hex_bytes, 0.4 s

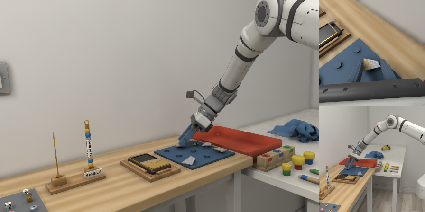R 68 287 941, -67 74 4, 7 0 100, 43. Camera 320, -1 17 99, 100 5 0

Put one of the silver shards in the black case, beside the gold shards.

8EF74378E85880478FA04
